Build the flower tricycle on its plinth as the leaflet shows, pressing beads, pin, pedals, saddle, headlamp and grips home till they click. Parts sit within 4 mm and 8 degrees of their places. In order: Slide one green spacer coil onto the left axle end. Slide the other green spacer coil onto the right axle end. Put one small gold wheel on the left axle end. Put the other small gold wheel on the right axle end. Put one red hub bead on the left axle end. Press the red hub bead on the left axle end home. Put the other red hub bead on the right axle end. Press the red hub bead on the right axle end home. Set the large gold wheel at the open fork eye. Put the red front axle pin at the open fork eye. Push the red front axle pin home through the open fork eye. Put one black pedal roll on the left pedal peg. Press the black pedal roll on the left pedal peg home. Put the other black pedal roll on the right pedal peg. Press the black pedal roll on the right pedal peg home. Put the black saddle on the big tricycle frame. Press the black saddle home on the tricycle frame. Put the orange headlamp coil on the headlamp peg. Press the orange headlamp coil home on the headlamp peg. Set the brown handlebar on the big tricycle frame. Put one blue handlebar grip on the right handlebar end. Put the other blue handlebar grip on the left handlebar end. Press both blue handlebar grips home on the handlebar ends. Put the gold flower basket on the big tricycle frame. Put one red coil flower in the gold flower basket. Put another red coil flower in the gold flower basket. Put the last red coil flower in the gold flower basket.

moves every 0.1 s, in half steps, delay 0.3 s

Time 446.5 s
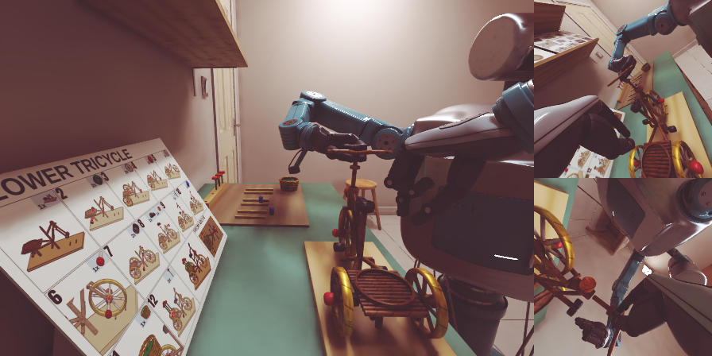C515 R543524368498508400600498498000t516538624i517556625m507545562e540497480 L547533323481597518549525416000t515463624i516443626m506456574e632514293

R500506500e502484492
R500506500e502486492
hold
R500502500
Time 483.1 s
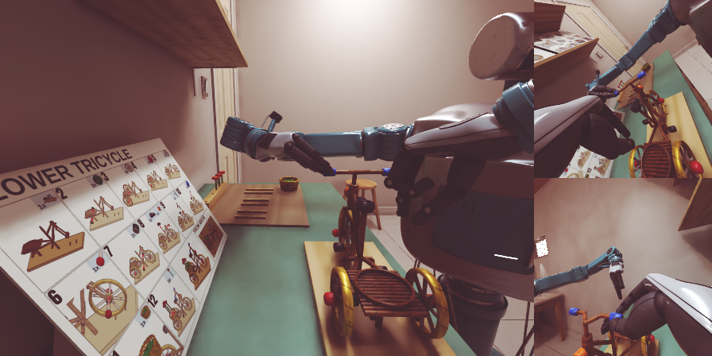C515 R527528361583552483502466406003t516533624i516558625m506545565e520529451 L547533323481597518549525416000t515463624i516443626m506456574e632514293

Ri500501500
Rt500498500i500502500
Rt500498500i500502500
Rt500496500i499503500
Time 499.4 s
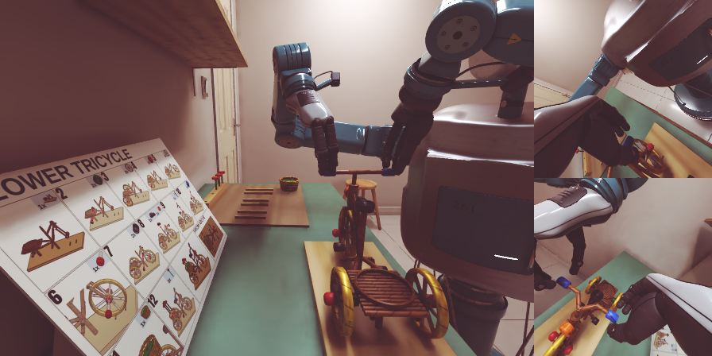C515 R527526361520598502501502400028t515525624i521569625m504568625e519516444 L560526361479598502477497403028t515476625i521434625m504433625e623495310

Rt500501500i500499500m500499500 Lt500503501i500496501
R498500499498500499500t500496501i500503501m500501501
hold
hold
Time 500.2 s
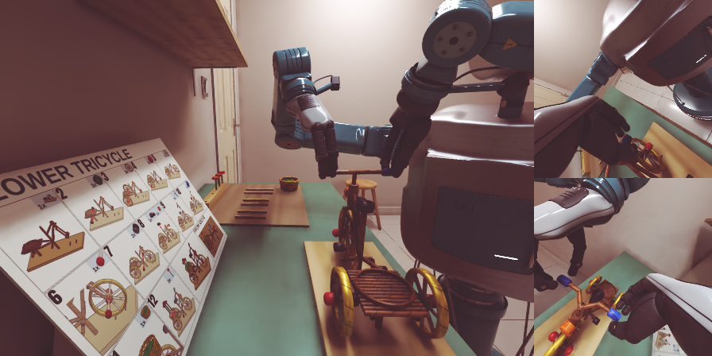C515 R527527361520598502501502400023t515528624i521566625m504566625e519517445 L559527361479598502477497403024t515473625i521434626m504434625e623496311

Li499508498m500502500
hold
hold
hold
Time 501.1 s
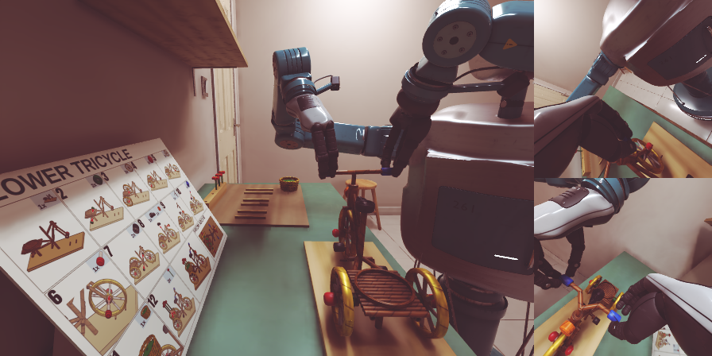C515 R527527361520598502501502400023t515528624i521566625m504566625e519517445 L559527361479598502477497403009t515468625i521448624m504439625e623496310

Rm500488498
hold
Rt500502500m500494497
Rt500504500m500493497
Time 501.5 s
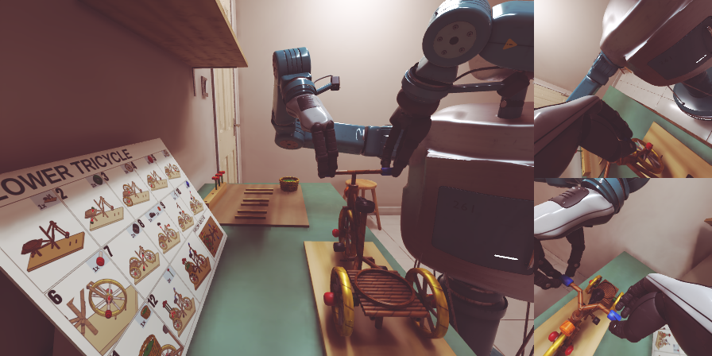C515 R527527361520598502501502400014t515531624i521562626m504557625e519517445 L559527361479598502477497403009t515468625i521448624m504439625e623496310

Rt500505500m500492496
Rt500507499m500492496
Rt500509498
Rt500510497m501492495
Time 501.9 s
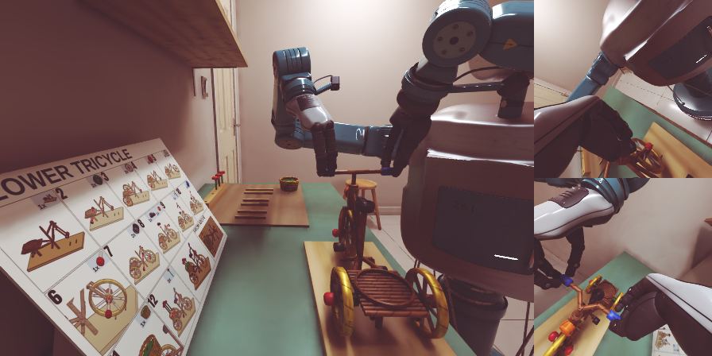C515 R527527361520598502501502400011t516531625i521560625m504553624e519517445 L559527361479598502477497403009t515468625i521448624m504439625e623496310

hold
hold
Rt499501499m502493494
Rt499501498m502491493
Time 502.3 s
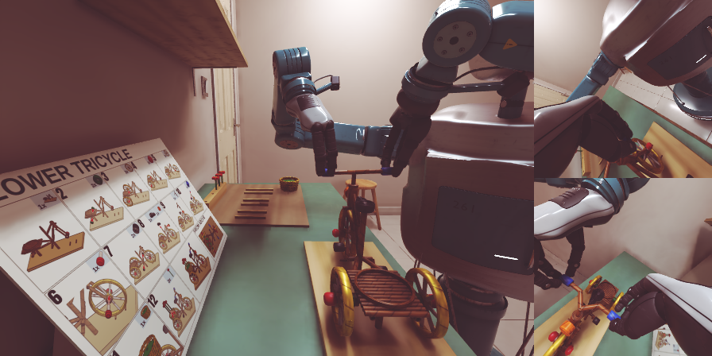C515 R527527361520598502501502400010t515532625i521560625m503552624e519517445 L559527361479598502477497403009t515468625i521448624m504439625e623496310

Rt499502498m501489492
Rt499507497m499487490
Rt499512497m499485489
Rt500516497m500485489
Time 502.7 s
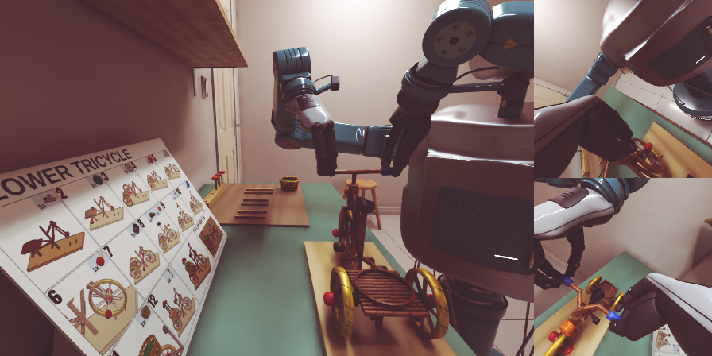C515 R527527361520598502501502400012t516529625i521560625m505552622e519517445 L559527361479598502477497403009t515468625i521448624m504439625e623496310

hold
hold
Rm500499500 Lt500499500
hold
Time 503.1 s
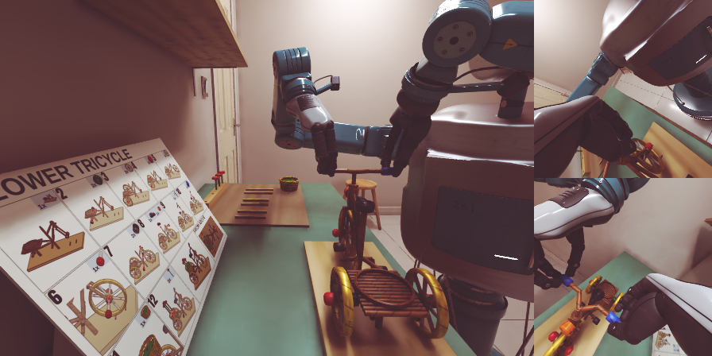C515 R527527361520598502501502400014t516526625i521560625m505549620e519517445 L559527361479598502477497403009t515468625i521448624m504439625e623496310

Rm501497500 Lt500498499
Rm501491496 Lt500497499
Rm501485492 Lt500499500
Rm500483489 Lt500501500
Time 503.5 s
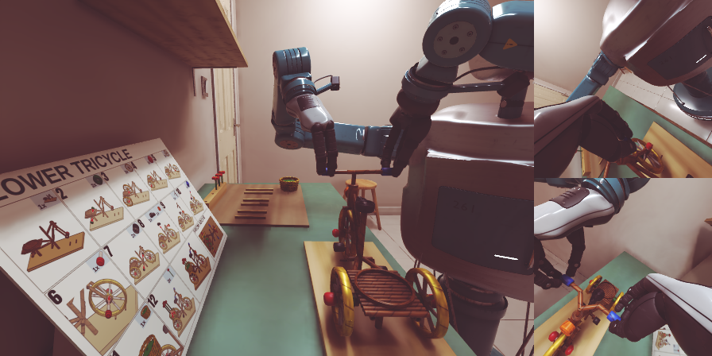C515 R527527361520598502501502400010t515532624i521560625m504554623e519517445 L559527361479598502477497403009t515468625i521448624m504439625e623496310

R501500503500504500500 L498500499500504500500
R500500504500506500500m500504501 L497500497500506500500
R500502504500506500500 L495500496500506500500i500501500
R505502502500506500500i500498499 L493500497500506500500
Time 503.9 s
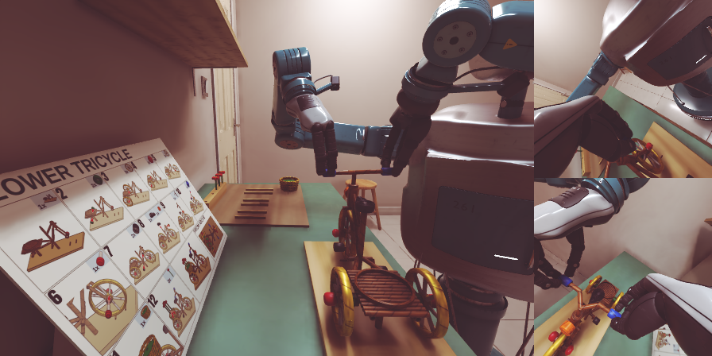C515 R527527361520598502501502400000t515537623i521561626m505544619e519517445 L559527361479598502477497403008t515466624i521448624m504439625e623496310

R510500502i500497498m500503502 L490500498
R513500500i500495498m500505504 L486502498i499503499m500501499
R516502499i500494498m500507505 L484502497i499505498m500502499
R516504499 L483502499i498508496
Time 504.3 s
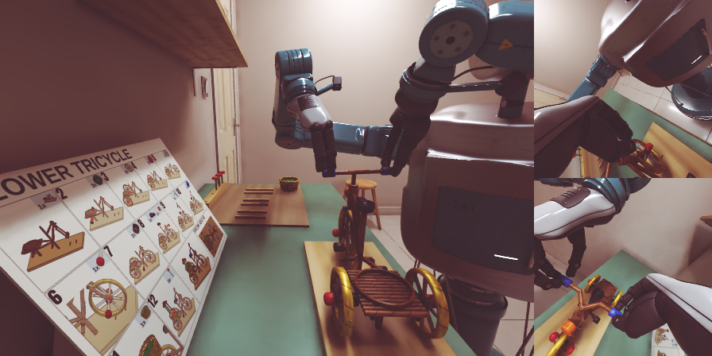C515 R527527362520598501496501400000t516540623i521562626m505546618e520517447 L559527360480598503472497404010t515467624i521447625m504439626e621497313

R516504499 Li498510495m500504498
R516504499501498498500i499498500m500503503 Li497513494m500505498
Ri499496500m500505504 Li498517492m500505498
Ri499495500m500506505 Lm501505499
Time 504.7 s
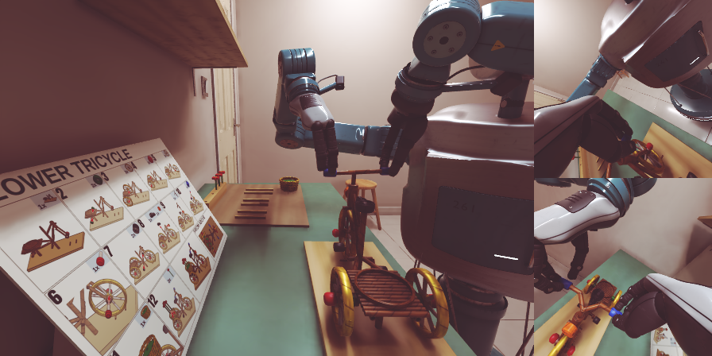C515 R528527362520598500495501400000t516540622i522562625m505546618e520516447 L558527360481598503471497404011t515467624i522444626m504438625e620497314

Ri499493499m500508506 Li498516493
Ri499491498m500509506 Li497514494m501503500
Ri500489497m500511507 Li498513495m500501501
Ri500488496m500512507 Lm500500501
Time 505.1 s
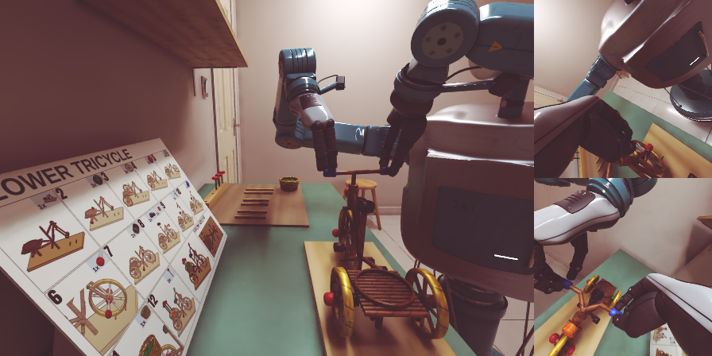C515 R528527362519598500494501400000t516541622i521563626m505546619e520516447 L558527361481598503471497404009t515467624i522446624m504441624e620497314

R517506497i501489496m500513507 Lm499499501
R512506497i500491496m500515507 L489500495i498514495m499499500
R507506499m500516507 L495502496i498515494m499499498
R503506499i499491496m500517507 L501502494i498515493m499499497
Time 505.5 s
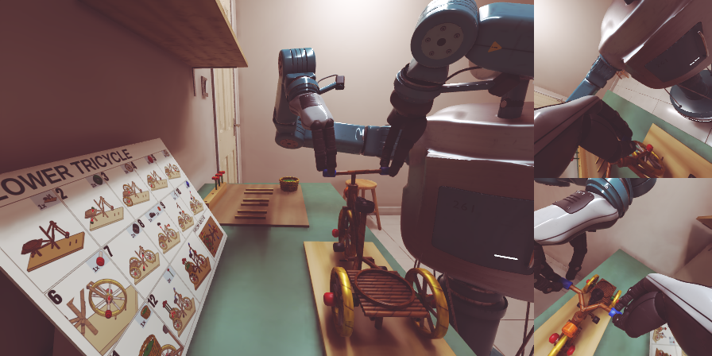C515 R528526362519598500494501400000t516541622i521562626m505547620e520516447 L558527361481598503471497404009t515467624i521447625m505440626e620497314

R498504499i499489496 L503502493i499512494m500500498
R498504499i498487495 L502500495i500506496m501500500
R501506498i498491498m500508505 Li502500498m501501501
Ri498497500m500495499 Li502493502
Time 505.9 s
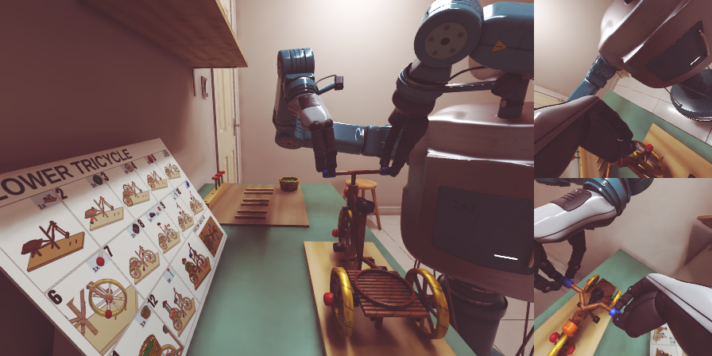C515 R527527362520598500494501400000t516542622i522563625m505549620e520517447 L559527360480598503471497404008t515468624i520451624m503439624e621497313

Ri499502502m500488495 Li501493503
Ri501508503m500488494 Li501495503
Ri503514504m501483490 Li500497502
Rt500501500i501505502m500492496 Lt500505500i500485502m500495500
